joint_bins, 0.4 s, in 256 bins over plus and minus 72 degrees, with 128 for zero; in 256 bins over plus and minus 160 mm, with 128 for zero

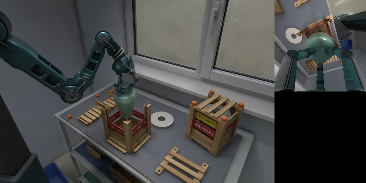R joints 57 27 120 -17 -109 -165, 282 -369 335, 0 1 -100, -12 99 1, 34, tips 0 -24 151, 22 12 151, -22 13 151. Torso joints 823. Base. Camera -435 -560 775, 83 15 -53, 16 -99 -4

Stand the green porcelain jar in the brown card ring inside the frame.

128 118 123 129 143 132 32 128 128 128 128 128 128 128 128 128 128 128 128 128
